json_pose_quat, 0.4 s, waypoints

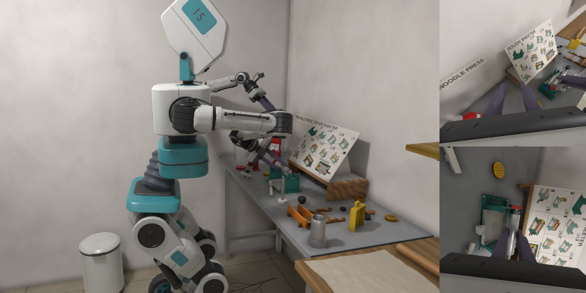R 477 51 98, 78 7 -62, 61 6 79, 23. L 533 313 293, 60 -37 -71, -52 -85 0, 40. Base. Camera 0 -1262 536, 15 96 -24, 99 -15 -1
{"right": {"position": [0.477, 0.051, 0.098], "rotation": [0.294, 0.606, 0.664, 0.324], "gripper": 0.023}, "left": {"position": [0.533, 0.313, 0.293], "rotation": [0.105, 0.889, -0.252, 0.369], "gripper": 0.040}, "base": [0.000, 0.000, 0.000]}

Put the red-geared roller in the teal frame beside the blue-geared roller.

{"right": {"position": [0.474, 0.051, 0.097], "rotation": [0.295, 0.606, 0.664, 0.325], "gripper": 0.001}, "left": {"position": [0.533, 0.314, 0.293]}}
